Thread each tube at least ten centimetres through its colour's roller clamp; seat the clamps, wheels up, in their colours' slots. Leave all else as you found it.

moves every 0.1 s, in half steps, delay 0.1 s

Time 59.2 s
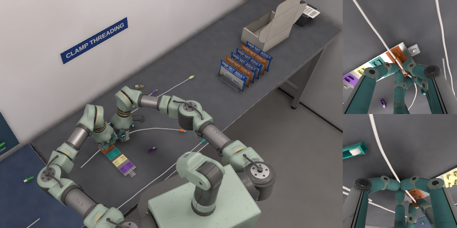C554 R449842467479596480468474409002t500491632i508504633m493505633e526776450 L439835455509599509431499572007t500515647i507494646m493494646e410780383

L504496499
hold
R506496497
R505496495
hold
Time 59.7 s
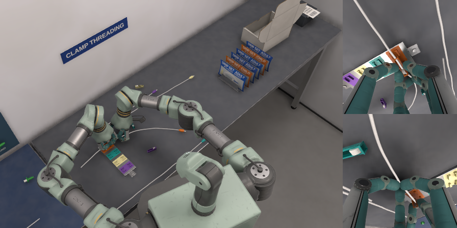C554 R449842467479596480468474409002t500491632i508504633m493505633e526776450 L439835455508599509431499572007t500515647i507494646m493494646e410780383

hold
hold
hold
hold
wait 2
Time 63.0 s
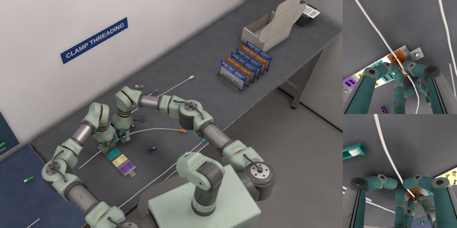C554 R450842467478596480468474409013t500486632i513508633m487507633e527776450 L439838454502600501432500574007t500515647i507494646m493494646e413778387

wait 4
Lt500497499i499502499m500501500
Lt500501500i501500500m499500500
Lt500502500i502499500m498499500
Lt500503500i503498500m497498500
Lt500503499i504498500m496498500
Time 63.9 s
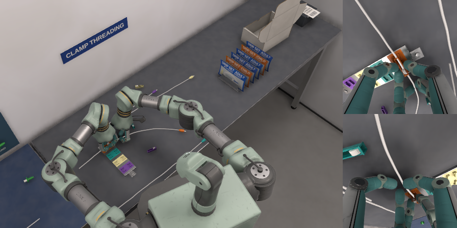C554 R450842467478596480468474409013t500486632i513508633m487507633e527776450 L438838454502600501432500574009t500517648i508493646m493493645e413778387

Lt500504499i506497500m492496501
L504496497t500501499i508497501m491497501
Li509498502m490497502
Li508498502
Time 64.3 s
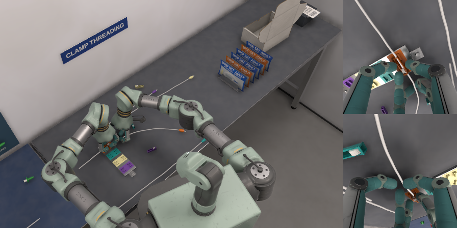C554 R450842467478596480468474409013t500486632i513508633m487507633e527775450 L439838454502600501432500574019t500521647i512491645m487491645e413778387

Li506498502m499500501
Li505498502
hold
Li504499502
hold
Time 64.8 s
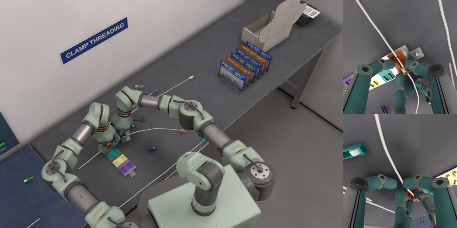C554 R450842467478596480468474409013t500486632i513508633m487507633e527775450 L439838454502600501432500574024t500520647i518490646m482490647e413778387

R509492503
R516484514
R531472532
R544460546
R555452554 Li503499502
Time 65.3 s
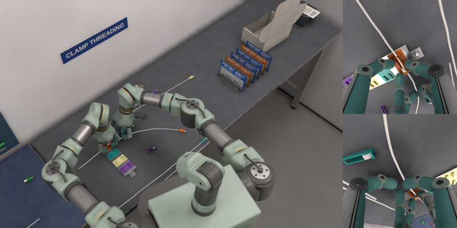C554 R453839470479596480468474409013t500486632i513508633m487507633e528774451 L439838454502600501432500574024t500520647i518490646m482490647e413778387

R562446557500500498500
R563452531502500498500 L502494498
R559464489505500495500 L500484498
R557476449509500495500 L500474498i502499501
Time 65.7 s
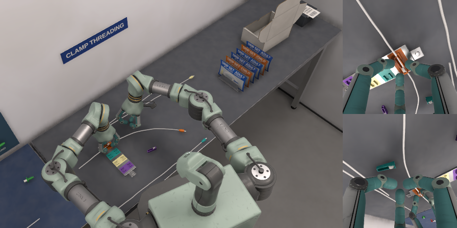C554 R462831478479596480468474409013t500486632i513508633m487507633e536769456 L439837454502600501432500574025t500520647i519490647m482490647e413778387

R558482418511500492500 L509462509500518502500i499500500
R561486395513500490500 L521456521500544502500i497501499
R562490379513500490500 L536462539500576502500
R561492373512500488500 L547478551500598500500
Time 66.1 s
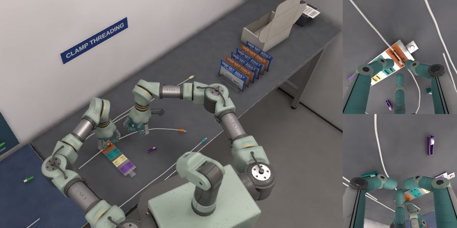C554 R472828465484598488467483407013t500486632i513508633m487507633e551766462 L440831456501600501444500583025t500520647i518490648m482490647e413774389

R561494371512500488500 L552494559500612500500i499500499
R561494373512498488500 L554500562500618502500
R559494375513498490500 L554502562502620502500
R558492380513498490500 L554500562502620502500
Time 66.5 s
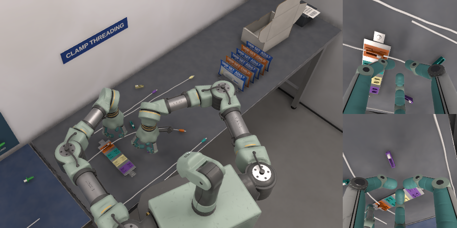C554 R483827443490599496466493406013t500486632i513508633m487507633e556763464 L449830467501600500507500600024t500520647i517490647m482490647e423768399

R550492395511500490500 L552500563502618500500
R541494415509500491500 L552500561502616500500
R529496441505500493500 L547502553502604500500
R518498463503500495500 L539500542502588502500
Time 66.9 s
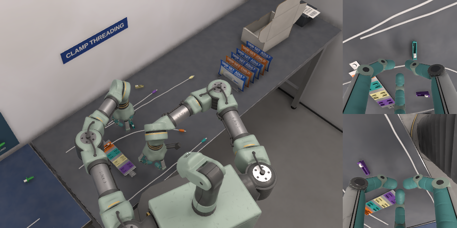C554 R491827426496600503466501406013t500486632i513508633m487507633e552761463 L458831478501600499570500571024t500520647i517490646m482490647e438765409

R509498480 L527498530502564502500
R504498489 L517498518502542500500
L509498507500522500500
hold
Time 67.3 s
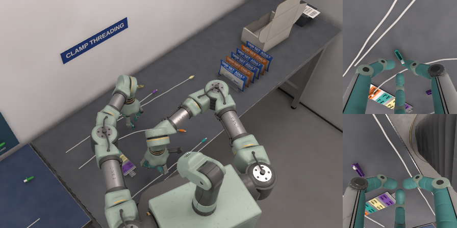C554 R493827423497600504466503406013t500486632i513508633m487507633e550761462 L463831483501600500591500541024t500520647i517490646m482490647e450764414

hold
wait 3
R500498498
R498498498 L497498492
R496498499
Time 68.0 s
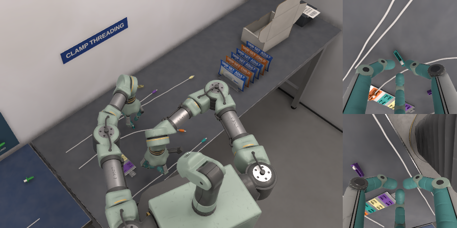C554 R493827423497600504466502406013t500486632i513508633m487507633e550761462 L463831484500600500592500539024t500520647i517490646m482490647e452764414

hold
hold
hold
R502498498 L501510496502498500500
L501522496502494500500
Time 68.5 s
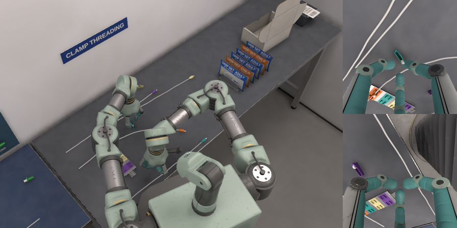C554 R492827423497600504466502406013t500486632i513508633m487507633e549761462 L463832483500600500592500539024t500520647i517490646m482490647e451764414

L499532496
L499534496500496500500
L501532496
L501526496500498502500
